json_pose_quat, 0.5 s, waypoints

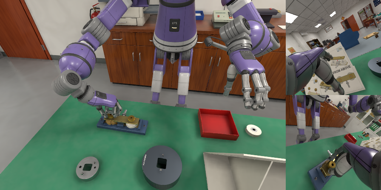R 523 -212 63, 0 0 -100, -45 89 0, 21, tips 15 28 124, 25 65 126, 6 64 126, -10 43 56. L 530 218 228, 43 2 -90, -88 -22 -42, 96, tips 15 12 123, 21 -106 124, 4 -106 125, -13 -107 122. Base. Camera 912 40 534, -74 -20 -65, -22 97 -5
{"right": {"position": [0.523, -0.212, 0.063], "rotation": [0.001, -0.232, 0.973, -0.001], "gripper": 0.021, "thumb": [0.015, 0.028, 0.124], "index": [0.025, 0.065, 0.126], "middle": [0.006, 0.064, 0.126], "ring": [-0.010, 0.043, 0.056]}, "left": {"position": [0.530, 0.218, 0.228], "rotation": [0.143, -0.763, 0.608, -0.165], "gripper": 0.096, "thumb": [0.015, 0.012, 0.123], "index": [0.021, -0.106, 0.124], "middle": [0.004, -0.106, 0.125], "ring": [-0.013, -0.107, 0.122]}, "base": [0.000, 0.000, 0.000]}

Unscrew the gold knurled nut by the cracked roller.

{"right": {"position": [0.523, -0.213, 0.062], "rotation": [0.002, 0.203, 0.979, -0.006], "gripper": 0.035, "thumb": [0.015, 0.022, 0.124], "index": [0.025, 0.072, 0.126], "middle": [0.006, 0.072, 0.126], "ring": [-0.010, 0.042, 0.061]}, "left": {"position": [0.531, 0.217, 0.228]}}
